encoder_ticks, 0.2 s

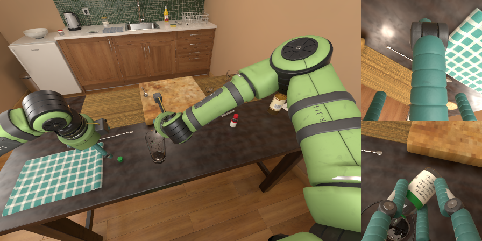R joints 111 25 -127 119 34 -63 -106, 561 -66 186, 78 9 -61, 47 -73 49, 36. L joints 80 46 -73 118 -110 92 130, 494 150 203, 36 -5 -93, -81 48 -34, 102. Torso joints 833. Camera 129 -22 606, 69 -20 -69, -27 -96 0
3315,2333,600,3407,2437,1331,841,36,2959,2570,1219,3393,795,3092,3525,102,833

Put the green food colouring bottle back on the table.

3295,2357,622,3417,2429,1319,900,31,2959,2570,1219,3393,795,3092,3525,102,832
